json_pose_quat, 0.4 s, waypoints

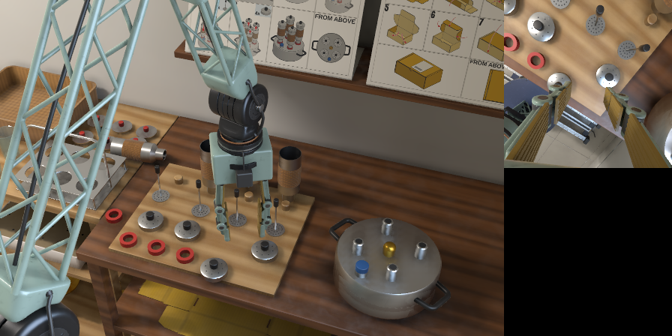R 541 -172 132, 0 -2 -100, 47 -88 2, 64. Camera -392 -537 1145, 72 27 -64, 34 -94 0
{"arm": {"position": [0.541, -0.172, 0.132], "rotation": [0.009, 0.971, 0.241, 0.000], "gripper": 0.064}}

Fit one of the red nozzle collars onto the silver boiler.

{"arm": {"position": [0.512, -0.034, 0.071], "rotation": [-0.001, 0.947, 0.322, 0.001]}}
